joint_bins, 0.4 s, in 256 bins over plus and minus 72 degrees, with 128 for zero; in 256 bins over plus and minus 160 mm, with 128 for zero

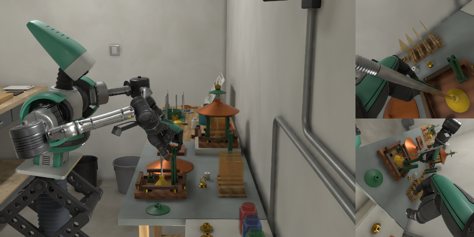R joints 118 86 -97 109 126 -68 -87, 471 -297 241, 46 6 -89, -13 99 0, 23, tips 15 21 124, 15 73 125, 7 43 74, -10 40 66, -21 39 60. L joints 102 36 -93 120 53 -86 89, 482 36 152, 4 0 -100, -100 -4 -4, 5, tips 15 -32 124, 16 -59 125, 7 -45 63, -10 -42 56, -22 -42 51. Torso joints 226. Base. Camera 573 -1692 700, -4 97 -23, 100 4 -1

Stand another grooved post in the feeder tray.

128 128 128 128 128 128 128 62 128 128 128 128 128 128 128 128 128 128 128 128 128 128 128 128 128 128 128 128 128 128 24 128 134 129 127 122 129 128 128 128 128 128 128 128 128 128 128 128 128 128
